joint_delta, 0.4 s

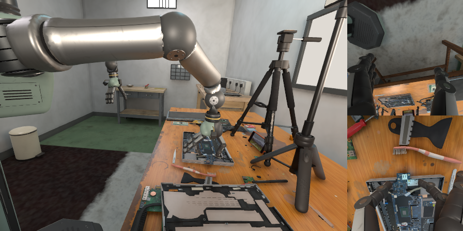R joints 103 42 -126 72 -67 17 -15, 609 -400 811, 0 -1 -100, -71 70 0, 58, tips 0 -39 145, 23 103 129, 0 37 147, -23 103 129. L joints 126 58 -125 114 -70 17 -11, 499 295 935, 7 -15 -99, 91 42 0, 126, tips 0 76 145, 23 -74 147, 0 -74 147, -23 -74 147. Torso joints 660. Camera 90 -750 1148, 63 72 -28, 76 -65 5

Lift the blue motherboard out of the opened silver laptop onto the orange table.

R456499518472515485484501t500500500i500500500m500500500r500500500 L501500500500499501500500 T499
